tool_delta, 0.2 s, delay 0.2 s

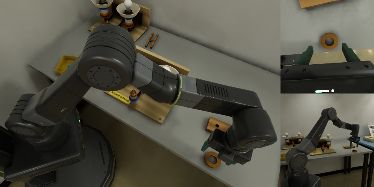R 276 600 159, 0 100 0, 85 0 -52, 77. Camera 661, 2 83 56, 100 -2 0

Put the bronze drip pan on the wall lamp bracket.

R500500503
